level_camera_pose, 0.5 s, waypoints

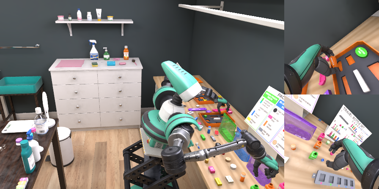R 566 752 780, -1 100 0, 100 1 -2, 35, tips 15 21 124, 24 72 126, 6 72 126, -10 40 66, -21 40 59. L 694 885 1634, 26 96 6, -96 26 -11, 43, tips 15 -17 124, 24 -74 126, 6 -76 125, -10 -43 56, -22 -42 51. Base. Camera 953, 1 42 91, 100 -2 0
R642688445499600500600501498035t500500500i500500500m500500500r500500500l500500500 L673721658526596506404526489043t500500500i500500500m500500500r500500500l500500500 B500500500

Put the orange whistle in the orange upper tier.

Rl499500500 L674727658526596505404526492029t501485497i499508499m500507498l501501501
